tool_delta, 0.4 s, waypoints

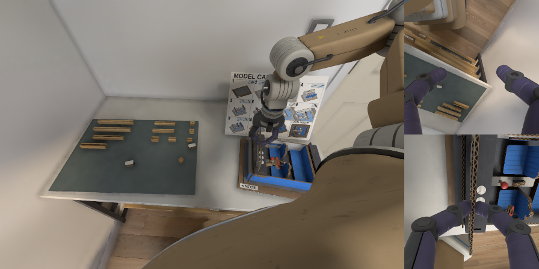R 216 478 344, 7 100 -2, 98 -7 -19, 0, tips 0 -7 146, 0 9 147. L -340 146 -90, -1 100 0, -87 -1 -49, 60, tips 0 39 146, 0 -38 146. Base. Head -31 52. Camera 649, 0 78 62, 100 0 0

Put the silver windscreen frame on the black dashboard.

R500499508500500500500t500506497i500490495 L500500500501500501499t500500500i500500500 B500500500
